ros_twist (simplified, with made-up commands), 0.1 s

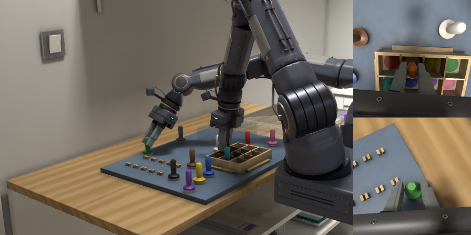R 685 133 62, 22 57 -79, 93 -36 0, 28. L 442 34 68, 15 0 -99, 0 -100 0, 17. Base. Camera -535 1257 575, 67 -70 -25, -73 -69 -4

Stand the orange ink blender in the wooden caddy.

right_twist: {linear: {x: 0.000, y: 0.000, z: 0.000}, angular: {x: 0.00, y: 0.00, z: 0.00}}
right_gripper: {position: 0.009}
left_twist: {linear: {x: 0.000, y: 0.000, z: 0.000}, angular: {x: 0.00, y: 0.00, z: 0.00}}
left_gripper: {position: 0.030}
cmd_vel: {linear: {x: 0.000, y: 0.000}, angular: {z: 0.00}}
